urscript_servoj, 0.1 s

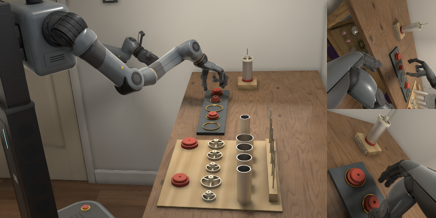R joints 32 16 -18 71 -1 -67 42, 705 -242 84, 1 -3 -100, 95 -31 2, 62, tips 17 7 124, 27 85 125, 6 86 125, -13 40 64. L joints 42 33 -49 38 -43 67 -162, 632 95 137, -34 -94 3, -68 26 68, 96, tips 17 13 122, 29 -106 123, 6 -107 125, -18 -107 121. Torso joints 680. Base. Camera -513 -1656 821, 50 76 -41, 81 -58 -8
servoj([0.5569, 0.2733, -0.3133, 1.2344, -0.0140, -1.1749, 0.7331]) # right
rq_move(91) # right
set_thumb([0.017, 0.007, 0.124]) # right
set_index([0.027, 0.085, 0.125]) # right
set_middle([0.006, 0.086, 0.125]) # right
set_ring([-0.013, 0.040, 0.064]) # right
servoj([0.7368, 0.5836, -0.8551, 0.6674, -0.7448, 1.1696, -2.8203]) # left
rq_move(0) # left
set_thumb([0.017, 0.013, 0.122]) # left
set_index([0.029, -0.106, 0.123]) # left
set_middle([0.006, -0.107, 0.125]) # left
set_ring([-0.018, -0.107, 0.121]) # left
set_torso([0.680])
set_base([0.000, 0.000, 0.0000])

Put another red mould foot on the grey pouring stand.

servoj([0.4108, 0.3175, -0.2647, 1.4373, -0.0194, -1.2468, 0.7109]) # right
rq_move(88) # right
set_index([0.027, 0.086, 0.125]) # right
set_middle([0.006, 0.086, 0.124]) # right
set_ring([-0.013, 0.040, 0.066]) # right
servoj([0.7361, 0.5844, -0.8550, 0.6690, -0.7450, 1.1682, -2.8197]) # left
